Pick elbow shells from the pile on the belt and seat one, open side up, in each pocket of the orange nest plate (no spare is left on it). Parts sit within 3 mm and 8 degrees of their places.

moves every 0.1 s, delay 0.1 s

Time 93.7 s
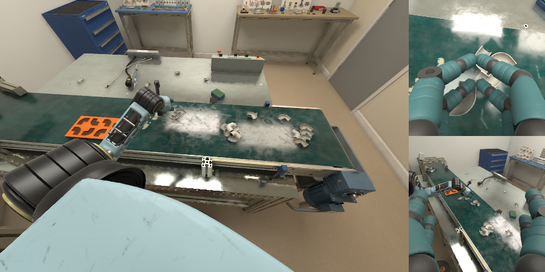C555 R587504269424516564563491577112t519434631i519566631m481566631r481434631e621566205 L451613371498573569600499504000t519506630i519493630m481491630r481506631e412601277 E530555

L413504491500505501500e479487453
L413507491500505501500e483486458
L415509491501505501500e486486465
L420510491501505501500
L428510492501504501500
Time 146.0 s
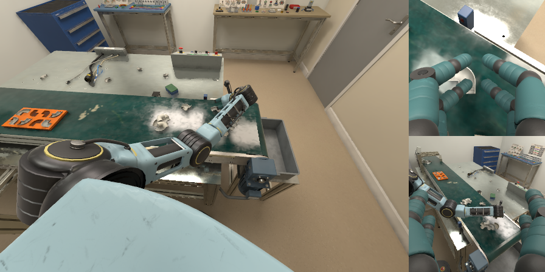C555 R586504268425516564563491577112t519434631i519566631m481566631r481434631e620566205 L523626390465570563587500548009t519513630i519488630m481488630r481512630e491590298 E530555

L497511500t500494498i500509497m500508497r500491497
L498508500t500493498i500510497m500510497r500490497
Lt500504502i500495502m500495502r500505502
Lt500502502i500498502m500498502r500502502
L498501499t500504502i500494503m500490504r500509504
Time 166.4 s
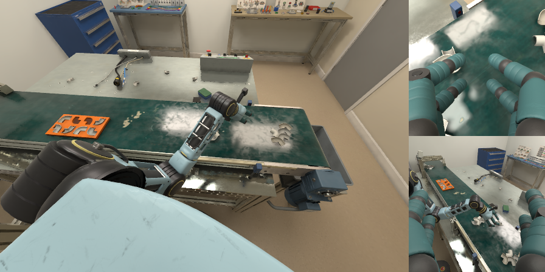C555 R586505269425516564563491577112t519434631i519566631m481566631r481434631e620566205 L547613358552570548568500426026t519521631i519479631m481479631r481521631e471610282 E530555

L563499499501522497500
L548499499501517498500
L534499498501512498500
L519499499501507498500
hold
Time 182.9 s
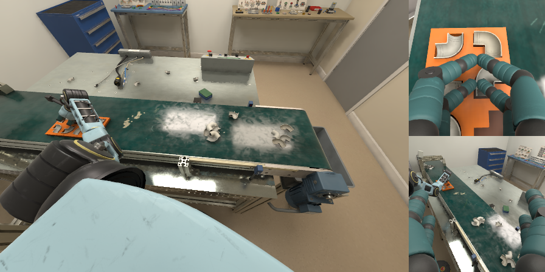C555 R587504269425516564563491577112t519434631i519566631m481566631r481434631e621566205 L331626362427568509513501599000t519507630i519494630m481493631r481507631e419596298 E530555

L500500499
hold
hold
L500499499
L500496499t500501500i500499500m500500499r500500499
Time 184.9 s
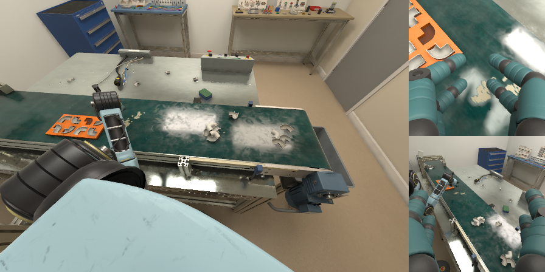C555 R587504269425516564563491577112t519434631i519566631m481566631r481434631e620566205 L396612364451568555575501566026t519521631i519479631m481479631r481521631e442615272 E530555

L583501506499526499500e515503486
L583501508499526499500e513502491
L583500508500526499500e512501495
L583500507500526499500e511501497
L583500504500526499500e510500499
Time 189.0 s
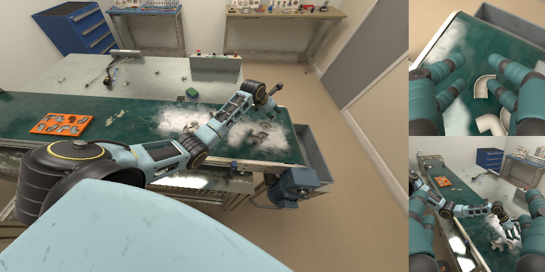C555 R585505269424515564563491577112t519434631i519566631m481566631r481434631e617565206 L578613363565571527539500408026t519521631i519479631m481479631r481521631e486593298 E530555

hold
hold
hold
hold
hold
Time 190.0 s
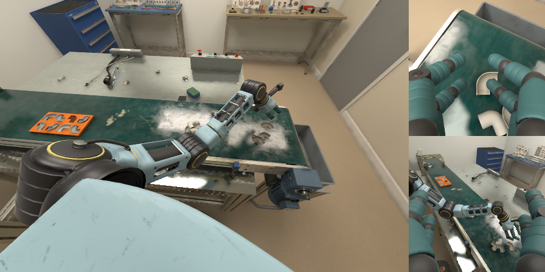C555 R586504269425516564563491577112t519434631i519566631m481566631r481434631e620566205 L580613363565571527539500408026t519521631i519479631m481479631r481521631e490592297 E530555

L498514500
L497523500500499500500t500495500i500506500
L498529499t500495500i500505500m500505500r500495500
L499531499t500497499i500505498m500505498r500495498
L499528499501499500500t500497500i500503500m500503500r500497500
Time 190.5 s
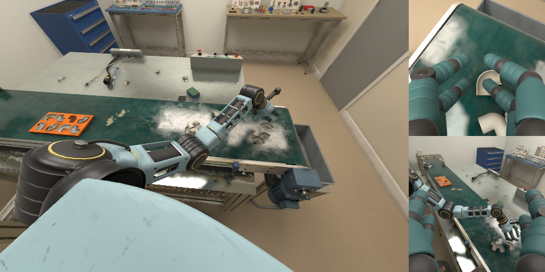C555 R586504269425516564563491577112t519434631i519566631m481566631r481434631e620566205 L580620363565571527539500408014t519515631i519485631m481485631r481515631e489594296 E530555

L498522499t500497499i500506498m500505498r500495498
L498517499t500501500i500499500m500499500r500501500
L498512499t500500501i500499500m500499500r500501500
L498508499t500500501i500498501r500502501
L498504499
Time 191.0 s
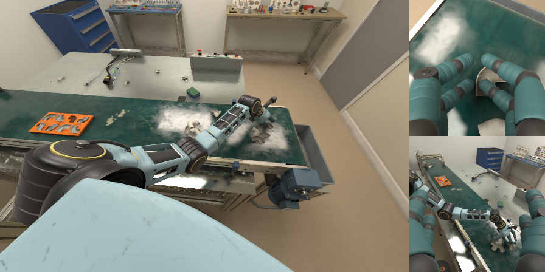C555 R586504269425516564563491577112t519434631i519566631m481566631r481434631e620566205 L580629363565571528540500408007t519513631i519489630m481489630r481511630e488595295 E530555

hold
hold
hold
hold
Lt500496500i500504500m500502501r500498501
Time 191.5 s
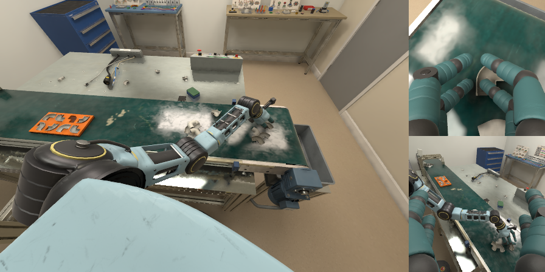C555 R586504269425516564563491577112t519434631i519566631m481566631r481434631e620566205 L580630363565571528540500408009t519512631i519488631m481488631r481512631e488595295 E530555

Lt500494500i500505500m500504501r500496501
Li500505500
L499500500t500495500i500505500m500505500r500494500
Lt500498499i500503499r500496499
L499493500t500496498i500506497m500506497r500493497
L499484500t500495497i500507496m500508496r500492496
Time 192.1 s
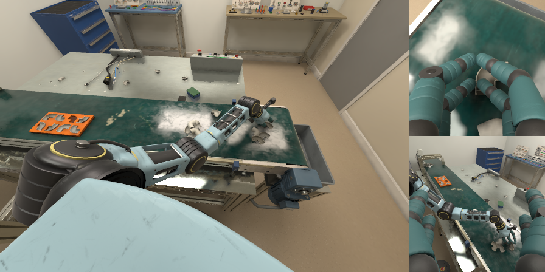C555 R586504269425516564563491577112t519434631i519566631m481566631r481434631e620566205 L580630363565571528540500408000t519506632i519492631m481491632r481508632e488595295 E530555

L497471500500499499500t500496498i500505497m500505497r500495497
L493462500500498499500i500504498m500504498
L477459501500496500500t500497499
L459462503500495500500
L440473504500494500500
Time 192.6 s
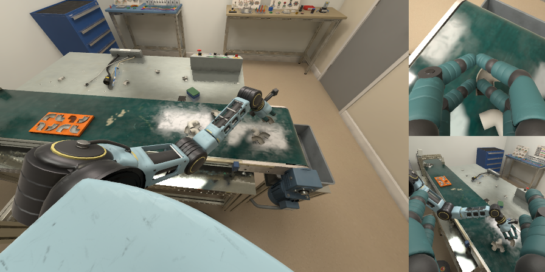C555 R586504269424516564563491577112t519434631i519566631m481566631r481434631e620566205 L576617363564570530543500409000t519505631i519493631m481493631r481507631e488596295 E530555

L427486506500494500500
L420495506500493500500
L418499506500493500500t500498499
L417500506500493500500e456520490
L417500506499493501500e456516491
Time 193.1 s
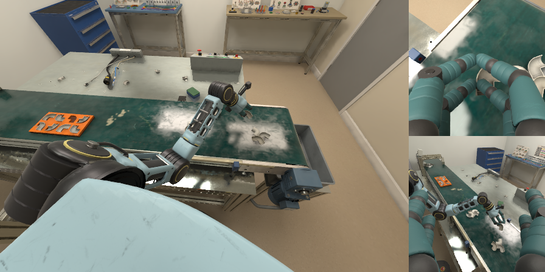C555 R586504269424516564563491577112t519434631i519566631m481566631r481434631e620566205 L549612366562570536550500414000t519505631i519493631m481493631r481507631e473606290 E530555

L416501507499493501500
L416500507499493501500
L416501506500493500500
L416500506500493500500
L416500506500493501500
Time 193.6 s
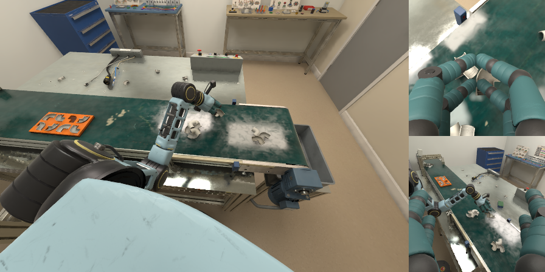C555 R586504269424516564563491577112t519434631i519566631m481566631r481434631e620566205 L511612369557570543560500420000t519506631i519493631m481493631r481507631e456612285 E530555

L417500507500493501500i500504499
L417501506500493501500
L417503506500492501500
L416506506500492501500i500504498
L417510506500492500500
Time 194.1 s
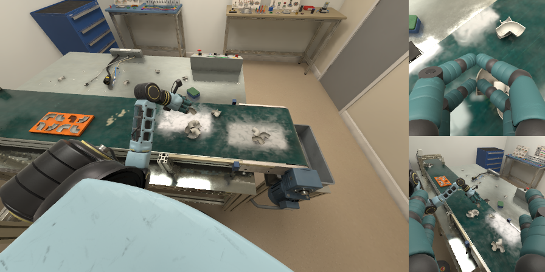C555 R587504269424516564563491577112t519434631i519566631m481566631r481434631e620566205 L480613371553570548567500426000t519506631i519493631m481493631r481507631e441613280 E530555

L417513506500493500500
L418515506500493500500i500503498
L421516506500493501500
L426516505500493501500t500498499
L436518504500494501500
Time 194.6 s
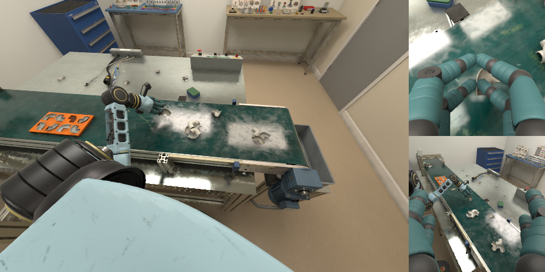C555 R587504269424516564563491577112t519434631i519566631m481566631r481434631e621566205 L444619375548570553574500433000t519506631i519492630m481493631r481507631e431611277 E530555

L448520503500495500500
L465522502
L479523501
L491518500500499501500
L496512499
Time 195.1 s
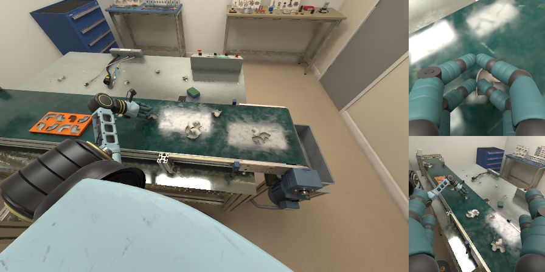C555 R587504269425516564563491577112t519434631i519566631m481566631r481434631e621566205 L426627376545570555578499437000t519506631i519492630m481493631r481507631e426610277 E530555

hold
hold
hold
hold
Lt500499499i500503499m500503499r500496499
L500497499t500505500i500497500m500498500r500502500
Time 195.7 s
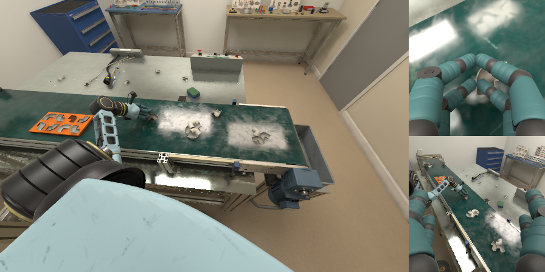C555 R587504269425516564563491577112t519434631i519566631m481566631r481434631e621566205 L426630376545570555578500437000t519506631i519492630m481493631r481507631e426610276 E530555

L500491499500499500500t500513500i500489500m500490500r500510500
L500485500500497500500t500516500i500485500m500487500r500513500
L500485500500491500500i500488500r500512500
L500489500500483500500t500506500i500493500
L501492500500475500500
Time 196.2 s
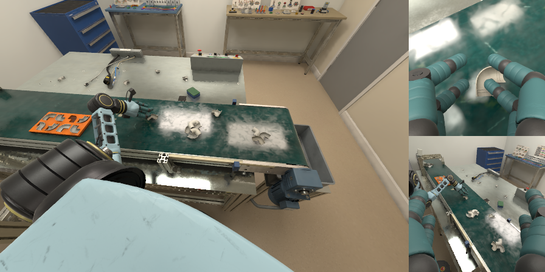C555 R587504269425516564563491577112t519434631i519566631m481566631r481434631e621566205 L426626376541571558582500442026t519521631i519480630m481481631r481519631e427610276 E530555

L502493500500469500500
L502493500500465500500t500499500i500500501
L503494501500463500500
L503494501500463500500
L503495502500463500500i500501500
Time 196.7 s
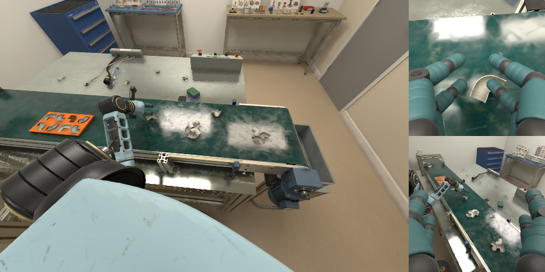C555 R587504269425516564563491577112t519434631i519566631m481566631r481434631e620566205 L426623377511571569599500485027t519521631i519478631m481479631r481521631e437614272 E530555

L504496502500463500500
L504496502500463501500
L505497502500463501500
L505497502500462501500
L505498502500462500500
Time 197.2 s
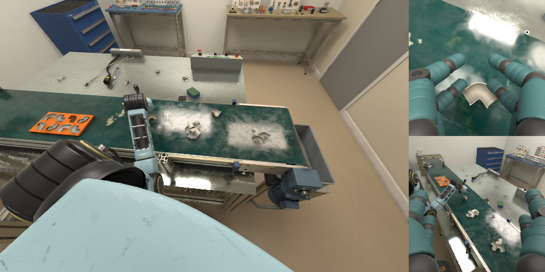C555 R587504269425516564563491577112t519434631i519566631m481566631r481434631e620566205 L426622378474571565593500538026t519521631i519479631m481479631r481521631e454615274 E530555

L505498502499462500500
L505499502499463500500
L506499501499463501500e523484529
L505500501499464501500
L505499501500466501500
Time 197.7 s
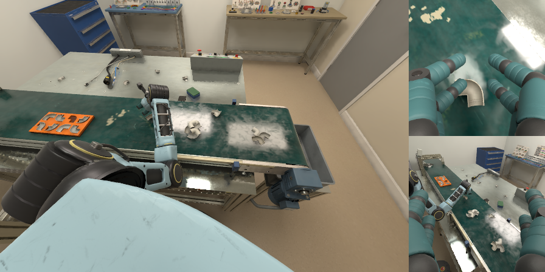C555 R586505269425516564563491577112t519434631i519566631m481566631r481434631e620566205 L428621379444572542559500580026t519521631i519479631m481479631r481521631e468611284 E530555

L504499501500471500500
L503499501500478500500
L501499500500486500500
hold
hold
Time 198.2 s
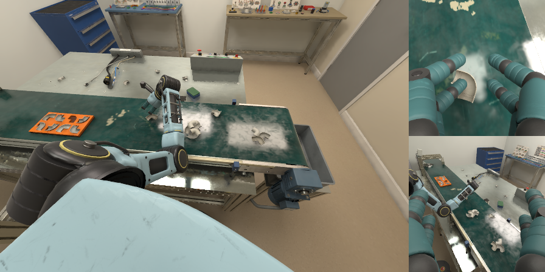C555 R586505269425516564563491577112t519434631i519566631m481566631r481434631e620566205 L429621378433572520528500596026t519521631i519479631m481479631r481521631e473604294 E530555

hold
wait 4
L498501500
hold
hold
hold
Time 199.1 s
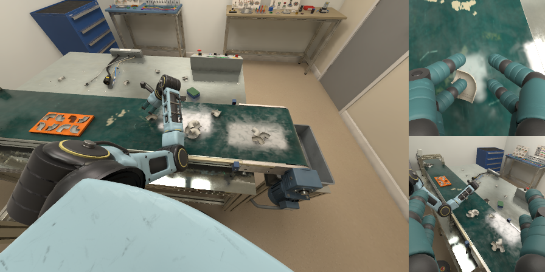C555 R586505269425516564563491577112t519434631i519566631m481566631r481434631e620566205 L429621379433572519527500596026t519521631i519479631m481479631r481521631e473604295 E530555

L501503498500505500500t500496500i500505500m500504500r500496500
L503507497500511500500
L505510496500517500500i500505500m500504500r500496500
L506512496500519500500t500496500i500505500m500504500r500496500
L506512496500519500500t500496500i500504500m500504500r500496500
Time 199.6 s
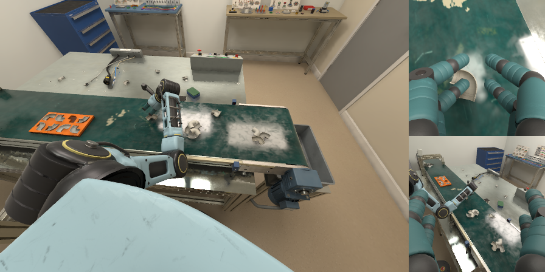C555 R586505269424516564563491577112t519434631i519566631m481566631r481434631e620566205 L430624378436572528540500592017t519517631i519484631m481483631r481518631e473606291 E530555

L506512497500517500500m500504500r500496500
L504511497t500499500i500503499m500502499r500498499
L502511498500506500500t500496499i500508498m500507498r500493498
L500510499t500499500i500502499m500502500r500498500
L499509499t500497499i500506498m500506498r500494498
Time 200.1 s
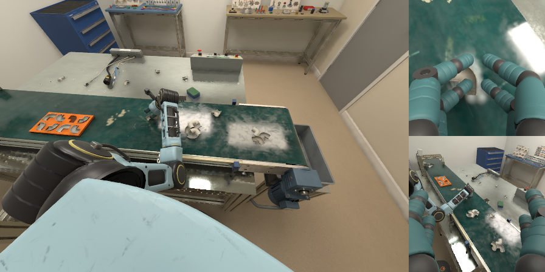C555 R586505269424516564563491577112t519434631i519566631m481566631r481434631e620566205 L432629378442571539556500583006t519512630i519490630m481488630r481512630e471610283 E530555

Lt500502501i500497501m500497501r500503501
Lt500498499i500502499m500502499r500498499
Lt500496499i500506498m500506498r500494498
Lt500493497i500510496m500510496r500490496
hold
